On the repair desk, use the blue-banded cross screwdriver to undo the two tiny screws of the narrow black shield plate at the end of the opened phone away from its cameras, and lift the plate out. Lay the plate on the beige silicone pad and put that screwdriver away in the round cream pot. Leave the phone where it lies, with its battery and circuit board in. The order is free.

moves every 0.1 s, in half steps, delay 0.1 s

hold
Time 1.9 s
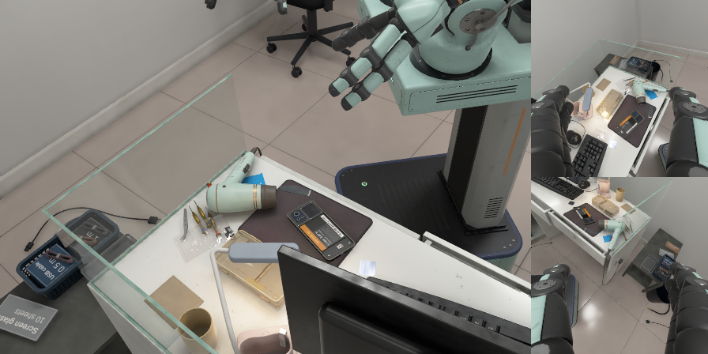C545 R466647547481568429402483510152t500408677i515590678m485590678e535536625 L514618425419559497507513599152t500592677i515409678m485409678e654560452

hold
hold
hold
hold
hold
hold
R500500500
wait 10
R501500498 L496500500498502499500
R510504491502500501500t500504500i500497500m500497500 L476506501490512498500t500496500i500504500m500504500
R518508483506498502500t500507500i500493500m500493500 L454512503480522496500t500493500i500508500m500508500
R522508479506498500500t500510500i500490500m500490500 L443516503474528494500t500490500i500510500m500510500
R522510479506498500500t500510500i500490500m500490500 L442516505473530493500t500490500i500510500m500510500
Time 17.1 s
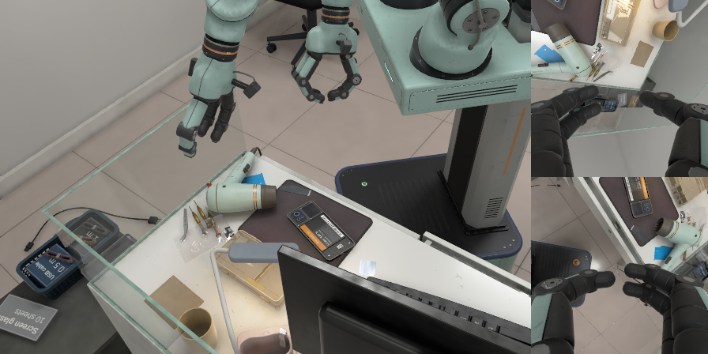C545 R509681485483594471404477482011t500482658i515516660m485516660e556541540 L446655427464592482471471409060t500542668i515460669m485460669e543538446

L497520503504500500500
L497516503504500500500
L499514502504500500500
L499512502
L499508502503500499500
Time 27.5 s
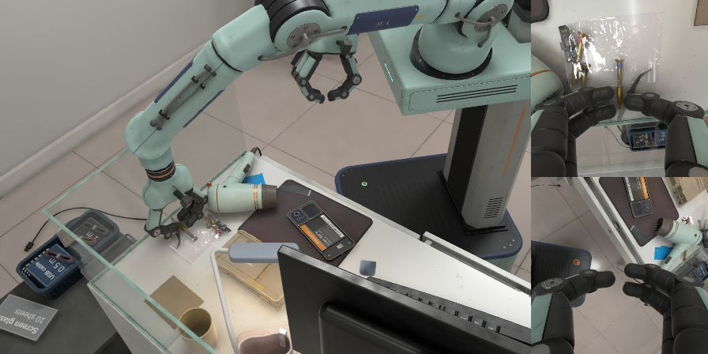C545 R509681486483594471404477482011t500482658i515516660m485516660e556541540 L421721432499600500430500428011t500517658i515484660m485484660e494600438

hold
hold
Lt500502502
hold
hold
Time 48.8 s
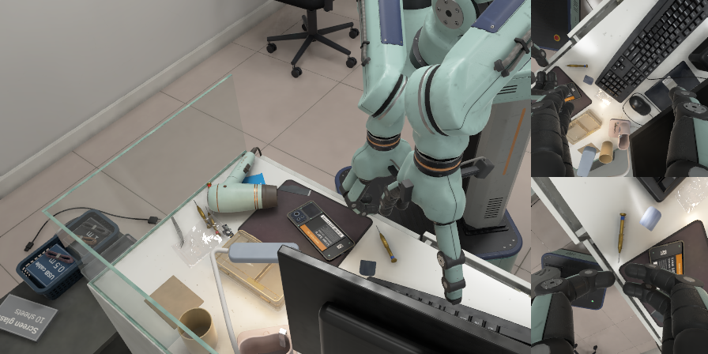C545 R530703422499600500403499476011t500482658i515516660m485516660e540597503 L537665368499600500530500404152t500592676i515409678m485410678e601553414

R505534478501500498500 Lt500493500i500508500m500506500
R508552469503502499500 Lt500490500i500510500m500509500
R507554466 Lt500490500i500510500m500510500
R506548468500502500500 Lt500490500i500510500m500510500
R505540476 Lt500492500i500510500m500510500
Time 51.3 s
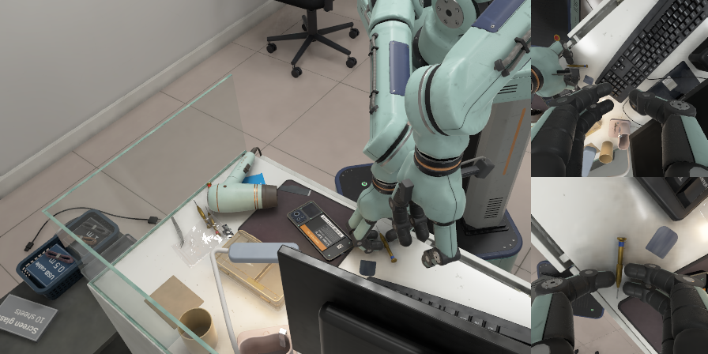C545 R533721413500600501403500477011t500483658i515516660m485516660e548629497 L538665368499600500530500404021t500525677i515481678m485481678e601553413

Rt500505500i500495500m500495500 Lt500497500
Li500499500m500499500
Rt500504500i500495500m500495500
Rt500503500i500495500m500495500 Lt500499500
Rt500500499i500499500m500499500
Rt500501498i500499498m500499498
hold
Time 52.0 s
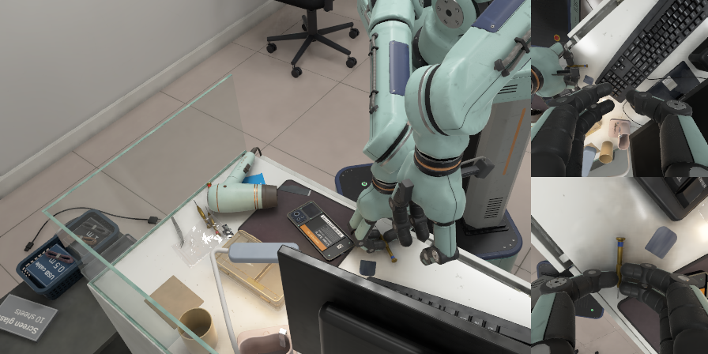C545 R532721412500600501403500477002t500487658i515511660m485511660e548629497 L537665368499600500530500404018t500521677i515480678m485481678e601553414

Rt500503499i500498499m500498499
Ri500498500
hold
hold
R499482502
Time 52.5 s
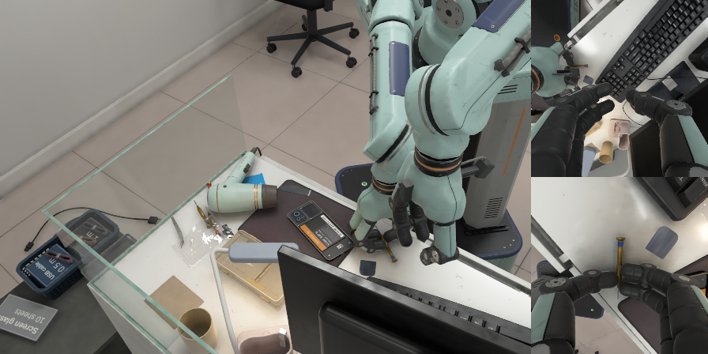C545 R532721412500600501403500477001t500487658i515511659m485510659e548629497 L538665368499600500530500405018t500521677i515480678m485481678e601553413

R497464501498500499500e476452506
R494462500491500496500e454426514
R496476505486498492500t500503498i500498499m500498499e443418523
R496484505484496491500i500497499m500497499
R497486503481496493500t500504498
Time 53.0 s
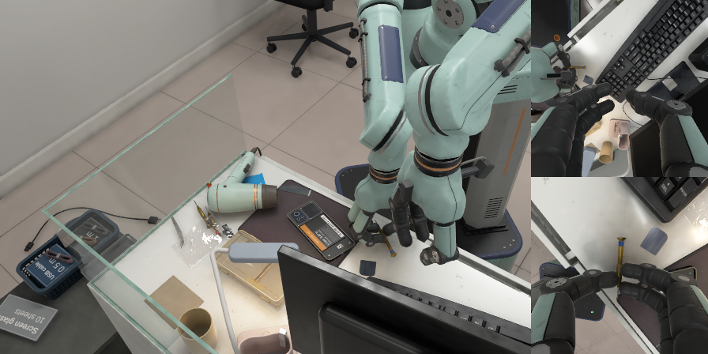C545 R532716413502600495403501477000t500488658i515510659m485510659e540616499 L537665368499600500530500404018t500521677i515480678m485481678e601553414

R497486503481498493500
R494482504478498489500t500505497i500496498m500496498
R490474503469494485500
R487464499460492482500
R486462497454494481500
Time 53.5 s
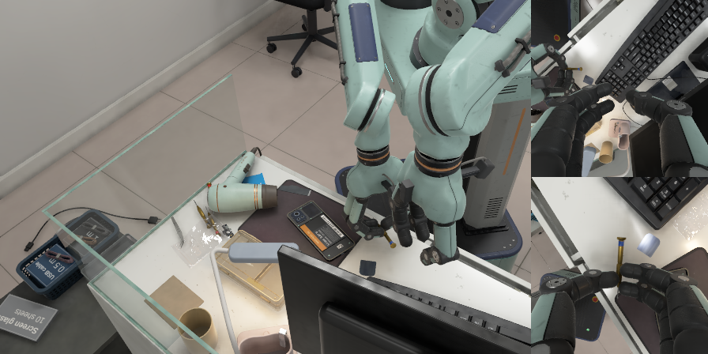C545 R530710412512595473404504472000t500488658i515510660m485510660e520600512 L538665368499600500530500405018t500521677i515480678m485481678e601553414

R485466494449494482500
R486468492447494481500
R485468490447492481500
R486468486447492483500
R487470484447494483500
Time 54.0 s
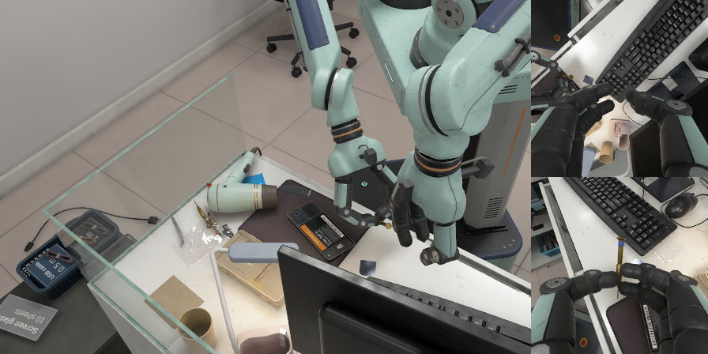C545 R528701410527575439407505465000t500488658i515510660m485510660e500603528 L537665368499600500530500405018t500521677i515480678m485481678e601553414

R487472484451494482500
R484474485457494485500e452658576
R486478486460496486500e477648558
R491488490473498491500e492602540
R497498497e500552517
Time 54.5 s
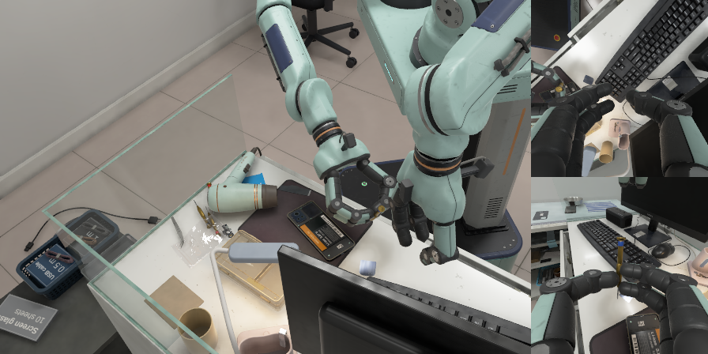C545 R525693405538541417409501459000t500488658i515510660m485510660e485635546 L537665368499600500530500404018t500521677i515480678m485481678e601553414

hold
hold
hold
hold
L485506537514494503500
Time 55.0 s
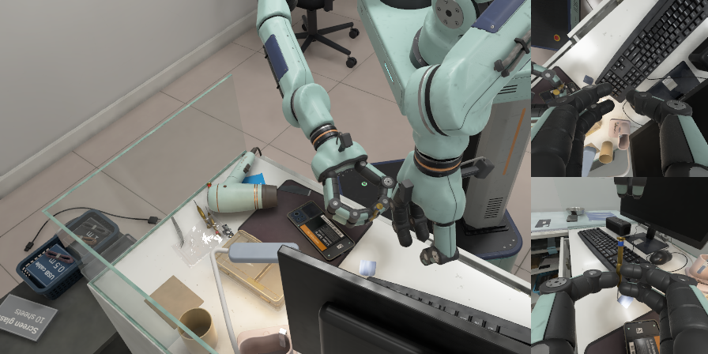C545 R525692405539536415409500459000t500488658i515510660m485510660e485642548 L537665368499600500530500404018t500521677i515480678m485481678e601553414

L473514573527490509500
L466520590532488513500e522528479
L466520590532488513500e528536474
L470520581532490513500e526542472
L474522569530490512500
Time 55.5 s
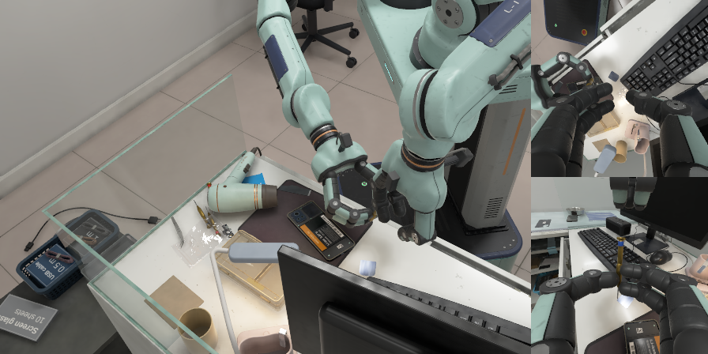C545 R525692405539536415409500459000t500488658i515510660m485510660e485642548 L530669387490597522537524410018t500521677i515480678m485481678e606560408

L479524552520494508500
L484526539
L490530526
L493532517
L496522509
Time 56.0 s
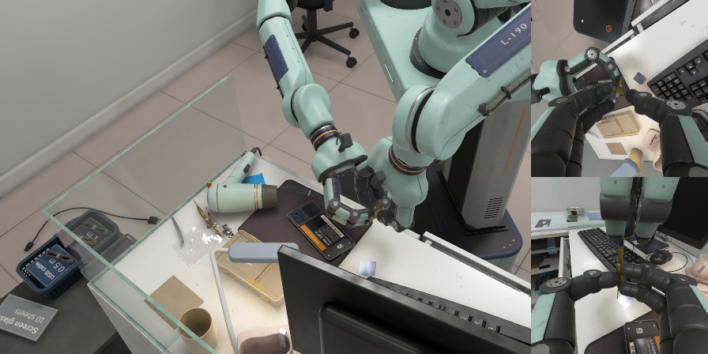C545 R525692405539536415409500459000t500488658i515510660m485510660e485642548 L526676398485593533539536415018t500521677i515480678m485481678e606565405

hold
R499498502 L499500502
hold
hold
L499508502t500496500i500502500m500503500
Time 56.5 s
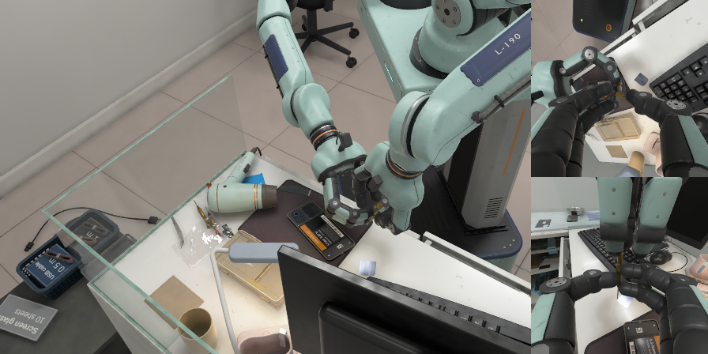C545 R524692405539536415409500459000t500488658i515510660m485510660e485642548 L525678399485593533539536415018t500521677i515480678m485481678e606566403

R500500500 L497514503t500494500i500504500m500505500
L497510503
Lt500494500i500504500m500505500
Lt500495500i500504500m500505500
Lt500495500i500504500m500505500
